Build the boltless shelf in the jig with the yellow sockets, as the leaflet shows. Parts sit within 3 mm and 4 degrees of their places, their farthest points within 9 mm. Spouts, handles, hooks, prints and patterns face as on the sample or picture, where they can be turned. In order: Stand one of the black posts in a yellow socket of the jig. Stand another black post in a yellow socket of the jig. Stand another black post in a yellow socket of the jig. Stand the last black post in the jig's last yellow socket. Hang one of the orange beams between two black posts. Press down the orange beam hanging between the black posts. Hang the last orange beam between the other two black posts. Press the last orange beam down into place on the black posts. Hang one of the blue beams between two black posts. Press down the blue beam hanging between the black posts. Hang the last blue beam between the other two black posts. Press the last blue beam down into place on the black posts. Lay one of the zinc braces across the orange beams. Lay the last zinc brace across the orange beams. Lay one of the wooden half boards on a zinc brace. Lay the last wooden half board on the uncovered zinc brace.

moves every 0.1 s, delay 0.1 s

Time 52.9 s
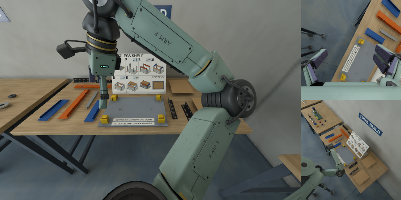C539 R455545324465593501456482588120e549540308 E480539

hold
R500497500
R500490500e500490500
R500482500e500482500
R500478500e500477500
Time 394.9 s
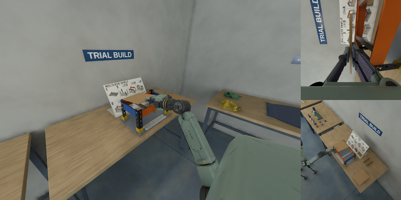C526 R495569404433518572515598490005e555612291 E455526

R497512502
R497509502500499500500
R497507502
R497505503500499501500
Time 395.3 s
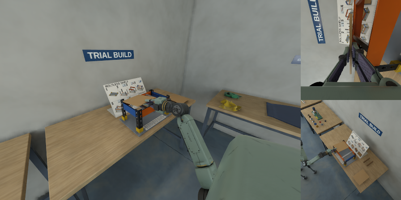C526 R494574405432518571516598490005e554615291 E455526

R497504502499499502500
R499503501498500503500
R500503500498501503500
R500503500
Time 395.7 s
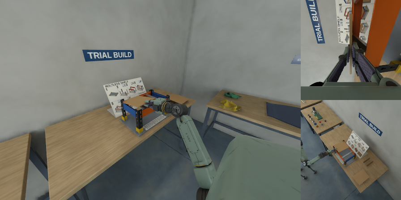C526 R493576406431518571513598488005e553617291 E455526

R500501500
hold
hold
R500500500500500500524
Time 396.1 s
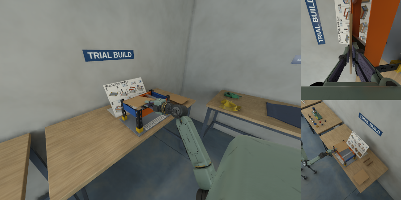C526 R493576406432518571512598488005e553617291 E455526

hold
hold
hold
hold
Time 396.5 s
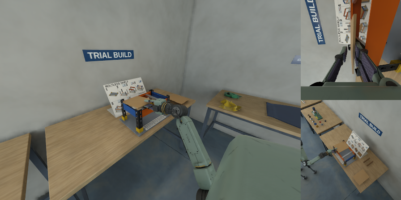C526 R493576406432518571512598487029e553617291 E455526

hold
R500500500497500497500
R499500501493500493500
R498500501489500489500
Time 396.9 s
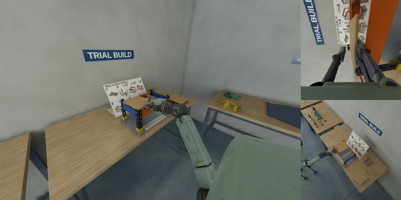C526 R493576406432523570516597483030e554613292 E455526

R498501502485500486500
R498500502484500484500
R498500502483500483500
R498501502483500483500
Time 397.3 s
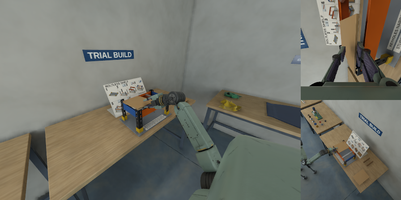C526 R492577407440552561536586463030e555594298 E455526

R498501502483500483500
R499501501486500485500
R501498499490501489500
R503498497494501494500
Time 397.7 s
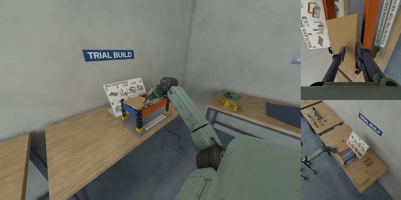C526 R492577407453574548552567447030e550576305 E455526

R504499497497500497500
R503501497
R503503497
R504503496
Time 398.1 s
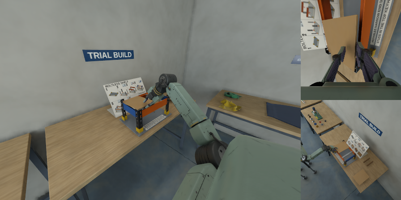C526 R493577406455577546554564445030e550575305 E455526

R504503496
R504502496
R504502496
R503500497
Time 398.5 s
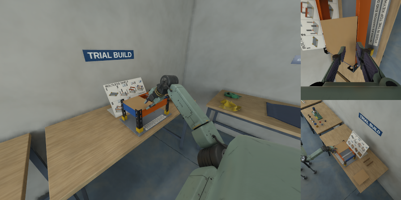C526 R495578404455576546553564445030e552576303 E455526

R502500498
hold
hold
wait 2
R501495499500500500490
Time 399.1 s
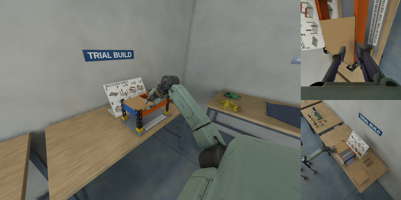C526 R495578404455576546553564445030e552576303 E455526

R502489498
R503482496
R504479495
R504481496
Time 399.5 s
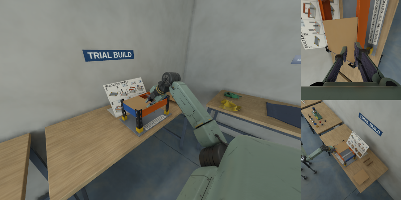C526 R496573403455576546553565445020e552574303 E455526

R503487497
R501493499
hold
hold
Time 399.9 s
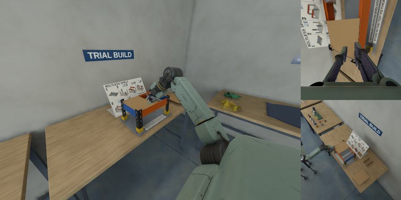C526 R497568402455576546553564445020e552570303 E455526

hold
hold
hold
R501501500
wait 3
B500499500
B500496500
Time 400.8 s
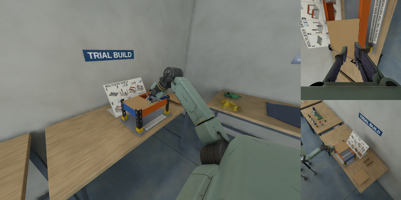C526 R497568402455576546553564445020e552570302 E455526

B500492500
B500487500
B500483500
B499479500
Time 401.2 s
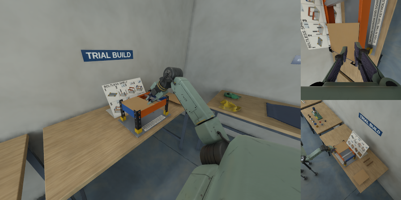C526 R497568402455576546554564445020e552570302 E455526

B499475500
B499471500
B500468500
B500465500
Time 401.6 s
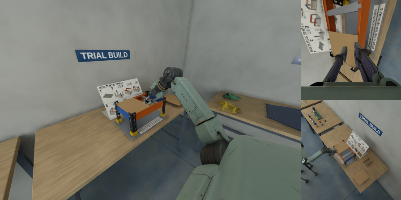C526 R497568402455576546554564445020e552570303 E455526

B500463500
B499459500
B499458500
B499456499
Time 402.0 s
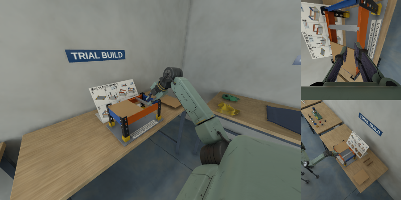C526 R497568402455576546554564445020e550570301 E455526

B499456499
B499454500
B500454500
B500454500
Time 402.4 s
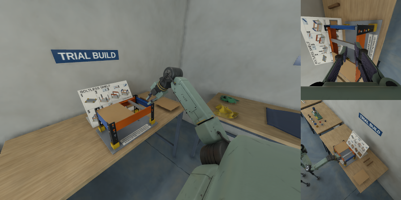C526 R497568402455576546553564445020e550570301 E455526

B499455500
B499455500
B499457500
B500458500
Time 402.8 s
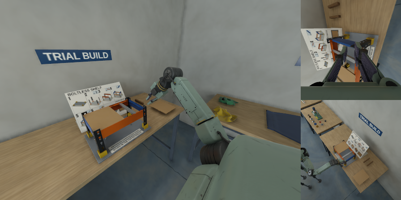C526 R497568402455576546553564445020e552570302 E455526

B500460500
B499462500
B499466500
B499469500
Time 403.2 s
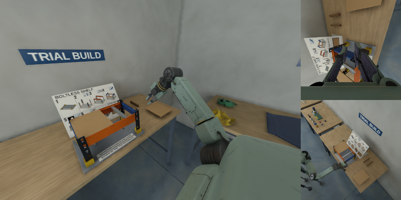C526 R497568402455576546553564445020e552570302 E455526

B500473500
B500475500
B500479500
B500484500
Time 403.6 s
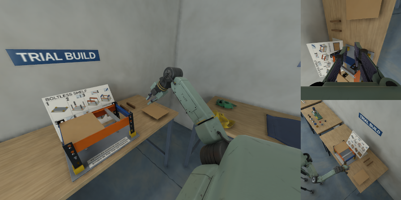C526 R497568402455576546553564445020e552570302 E455526

B500488500
B500493500
hold
hold
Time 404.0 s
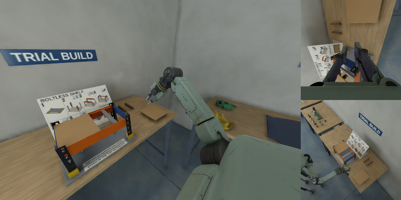C526 R497568402455576546553564445020e552570302 E455526

hold
hold
hold
R503504503502500502500
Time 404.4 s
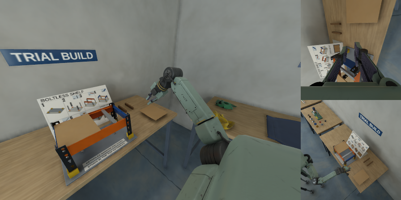C526 R497568402455576546553564445020e552570302 E455526

R506510506504500504500
R513521512508500508500
R517530516511500511500
R523538519513500513500
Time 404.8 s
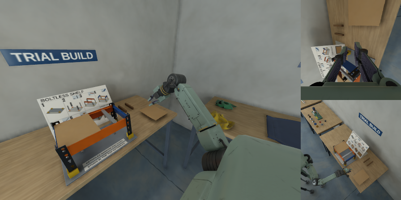C526 R501574405450569552548573451020e554577301 E455526

R527541520514500514500
R531542519514500515500
R534542518514500515500
R535539516514500514500
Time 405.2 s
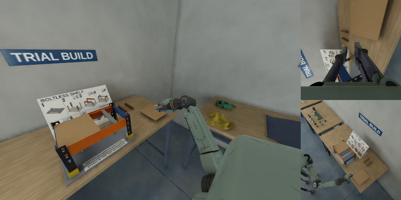C526 R514593414436543564530590469020e555607293 E455526

R537539515514501513500
R536539514513501512500
R532537512511500510500
R523535510508500508500
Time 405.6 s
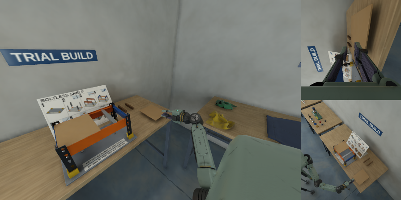C526 R529608419431519570513598486020e549622292 E455526

R513531509505500505500
R505523507503500502500
R501514504
R499507502500501500500
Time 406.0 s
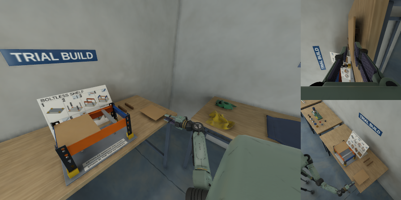C526 R532619422430512571508599492020e545625295 E455526

hold
R500500500
hold
hold
hold
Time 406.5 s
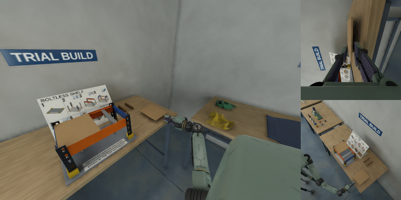C526 R532619422431512571508599491020e545626294 E455526

hold
R499499500
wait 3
R496501503
R491502507
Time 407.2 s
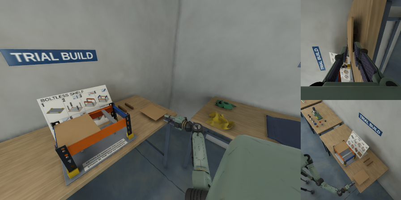C526 R532619422431512571508599491020e545626295 E455526

R486503512
R485504515
R485504515
R488504513500500499500
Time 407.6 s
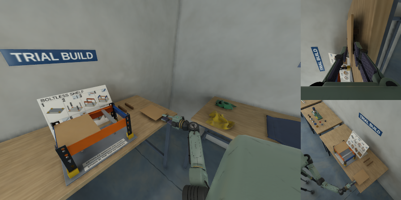C526 R527620427431512571508599491020e542625298 E455526

R491503509
R494501506
hold
hold
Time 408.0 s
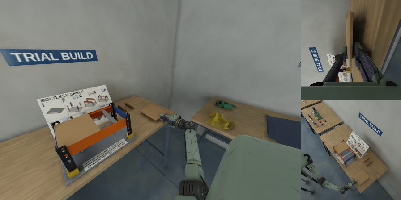C526 R523621431431513571509599491020e540624301 E455526

hold
hold
R500500500500500500480
hold
hold
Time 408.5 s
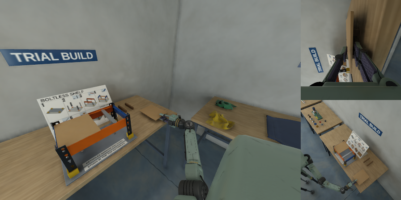C526 R523621431431513571509599491018e540624301 E455526

hold
hold
hold
hold
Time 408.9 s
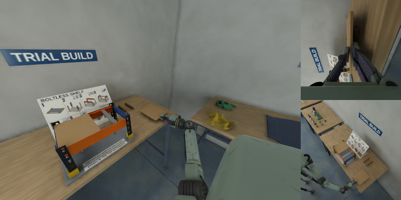C526 R523621431431512571509599492007e540624301 E455526

hold
hold
hold
R501501500499500499500
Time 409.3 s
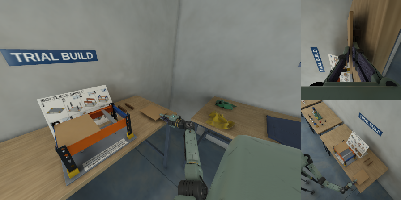C526 R523621431431510571507599493006e540624301 E455526

R501498500500500500500
R500492500502500502500
R500486499503500502500
R499474499504500503500
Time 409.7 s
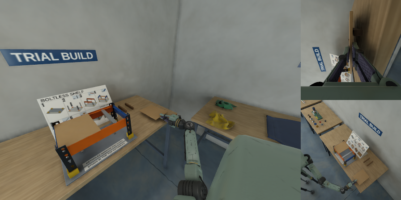C526 R523619431431507572505600495005e539625301 E455526

R498466498504500504500
R491463494503500503500
R484463489502500502500
R474465483
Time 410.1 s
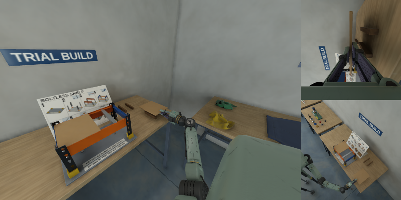C526 R521607430430502572502600499005e541624300 E455526

R466468478500499501500
R460472475
R459473473500499500500
R457473472499499500500
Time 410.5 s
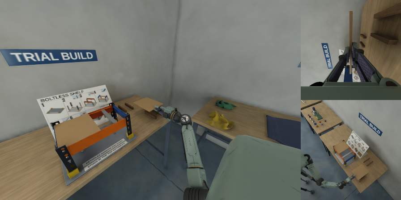C526 R508594422431502572501600498005e544627294 E455526

R457473472
R456473471499499500500
R457474471e506495496
R457473470499499500500e505493500
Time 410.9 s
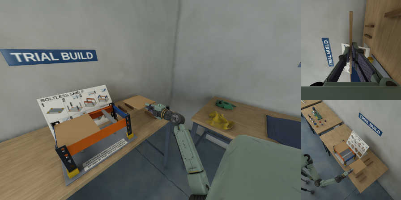C526 R491583411431504572502600497005e548627290 E455526

R458474471499499500500
R458474470
R457474469499499500500
R458475469499499499500
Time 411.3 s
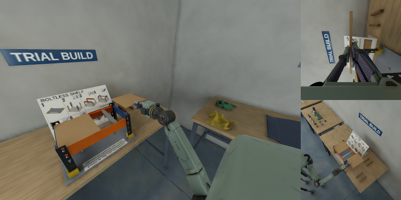C526 R473572398430506572503600495005e550622290 E455526

R459475468499499499500
R462476467498499500500
R464478464498499500500e498481514
R471484461497499499500
